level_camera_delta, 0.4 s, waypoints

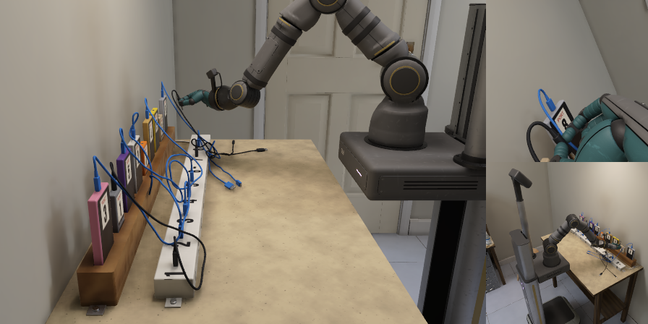R -179 263 1260, -95 30 -3, -3 0 100, 0, tips 16 30 90, 16 46 92, 6 38 52. Base. Camera 1243, 0 33 95, 100 -1 0

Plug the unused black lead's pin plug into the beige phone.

R443508490497500523501t499507496i501494497m500500500 B500500500
